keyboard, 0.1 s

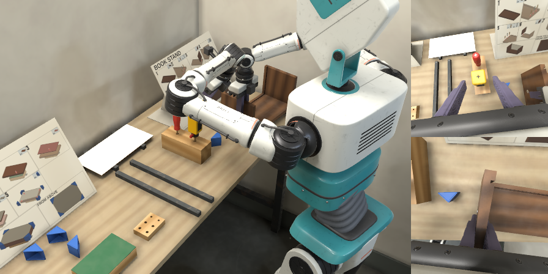R 148 1045 1568, 0 100 1, 65 0 76, 16. L -15 897 1426, -40 87 27, 56 0 83, 70. Base. Camera 1947, 0 59 81, 100 0 0

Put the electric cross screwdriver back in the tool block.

R> f4 x16
